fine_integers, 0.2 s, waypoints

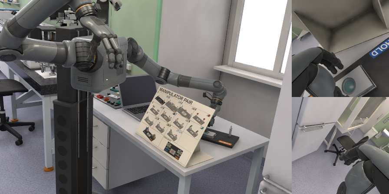R 338 -446 532, 0 0 -100, 98 -19 0, 96, tips 17 -13 122, 29 106 123, 6 107 125, -18 107 121. L 548 337 62, 0 0 -100, 13 99 0, 63, tips 17 -7 124, 27 -87 125, 6 -87 125, -13 -41 67. Base. Camera 813 -1224 715, -37 88 -31, 91 41 7
33795,-44641,53244,-24186,-19971,-24,9600,1686,-1275,12192,2906,10600,12348,560,10703,12460,-1797,10682,12107,54808,33747,6212,2003,31328,68,6349,1686,-662,12369,2719,-8658,12474,560,-8665,12456,-1313,-4050,6677,0,0,0

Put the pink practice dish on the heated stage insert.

33813,-44686,53320,-24154,-20016,6,9600,1682,-1267,12195,2905,10593,12350,560,10697,12462,-1797,10676,12109,54830,33722,6111,2010,31329,67,6435,1686,-162,12369,2769,-9258,12524,560,-7365,11906,-1330,-4049,6689,0,0,1
